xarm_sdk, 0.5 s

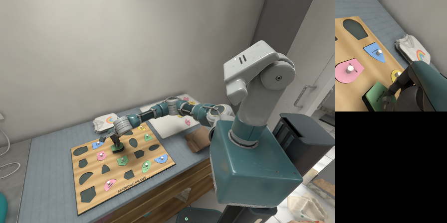R 585 -249 58, -1 -1 -100, 79 -61 0, 4, tips 15 29 125, 17 52 126, 7 45 65, -10 43 58, -21 41 52. Base. Camera 246 315 735, 6 -80 -60, -100 -9 2
arm.set_servo_cartesian([584.6, -249.2, 58.0, 180.0, 0.9, 52.1])
arm.set_gripper_position(35)
arm.move_thumb(15.0, 29.2, 125.0)
arm.move_index(16.8, 51.6, 125.6)
arm.move_middle(6.6, 44.6, 65.0)
arm.move_ring(-9.7, 42.5, 58.0)
arm.move_little(-21.4, 41.4, 52.4)
base.move(0.0, 0.0, 0.0)

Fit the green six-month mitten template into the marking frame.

arm.set_servo_cartesian([582.7, -248.9, 40.7, 177.4, 7.4, 49.8])
arm.set_gripper_position(0)
arm.move_thumb(16.8, 41.2, 122.0)
arm.move_index(17.6, 46.7, 123.6)
arm.move_middle(6.6, 44.6, 64.9)
arm.move_ring(-9.8, 42.7, 58.0)
arm.move_little(-21.1, 41.4, 52.3)
